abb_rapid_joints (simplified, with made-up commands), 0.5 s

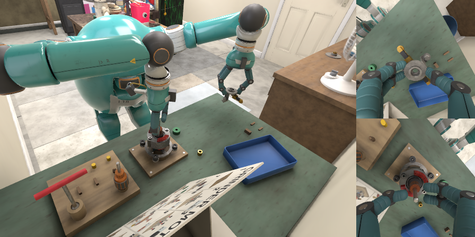R joints 136 56 -78 101 113 -93 -64, 473 -54 126, -4 4 -100, -77 63 5, 25, tips 0 -22 129, 12 20 131, -12 20 131. L joints 132 86 -73 111 -67 101 113, 462 248 158, 0 -1 -100, 57 82 -1, 35, tips 0 26 145, 12 -25 147, -12 -27 147. Torso joints 316. Base. Camera 854 -263 526, -62 45 -65, 54 84 7
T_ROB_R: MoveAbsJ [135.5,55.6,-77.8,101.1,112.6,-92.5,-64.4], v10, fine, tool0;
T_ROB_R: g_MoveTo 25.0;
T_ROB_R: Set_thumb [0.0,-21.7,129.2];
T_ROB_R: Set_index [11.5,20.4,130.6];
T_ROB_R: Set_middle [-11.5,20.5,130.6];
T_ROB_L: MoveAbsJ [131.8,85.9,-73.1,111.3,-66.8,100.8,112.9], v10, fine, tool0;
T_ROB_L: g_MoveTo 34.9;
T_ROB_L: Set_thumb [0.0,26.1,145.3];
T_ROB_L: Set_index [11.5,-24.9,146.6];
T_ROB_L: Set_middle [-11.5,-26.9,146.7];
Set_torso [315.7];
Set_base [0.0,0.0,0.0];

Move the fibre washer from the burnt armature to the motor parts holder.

T_ROB_R: MoveAbsJ [135.0,55.7,-79.1,101.9,111.9,-90.8,-64.4], v30, fine, tool0;
T_ROB_R: g_MoveTo 19.6;
T_ROB_R: Set_thumb [0.0,-16.7,129.2];
T_ROB_R: Set_index [11.5,15.4,130.5];
T_ROB_R: Set_middle [-11.5,15.5,130.6];
T_ROB_L: MoveAbsJ [131.6,85.9,-73.2,111.3,-66.9,100.6,112.9], v10, fine, tool0;
T_ROB_L: g_MoveTo 20.1;
T_ROB_L: Set_thumb [0.0,15.2,142.3];
T_ROB_L: Set_index [11.5,-16.1,144.6];
T_ROB_L: Set_middle [-11.5,-18.0,144.7];
Set_torso [316.8];
Set_base [0.1,0.0,0.0];
